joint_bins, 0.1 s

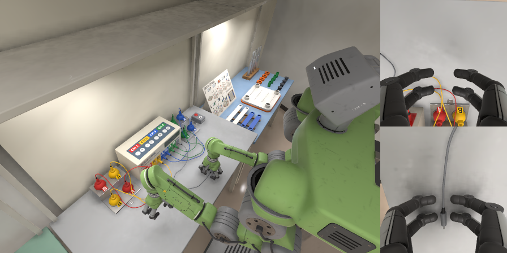R joints -17 -45 76 67 41 -121 57, 374 -109 -3, 0 0 -100, 100 2 0, 24, tips 18 -20 130, 18 20 130, -18 19 130, -18 -19 130. L joints 8 -32 87 56 56 -143 -42, 444 248 100, 0 0 -100, 0 100 0, 33, tips 18 25 131, 18 -25 130, -18 -25 130, -18 25 130. Torso joints 703. Base. Camera 122 502 977, 40 -61 -68, -82 -58 3

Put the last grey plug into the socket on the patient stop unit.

128 128 128 128 128 128 128 38 128 129 128 128 128 128 128 127 128 128 129 128 128 128 128 128 128 128 128 67 128 128 128 128 128 128 128 128 128 128 128 128 128 128 128 128
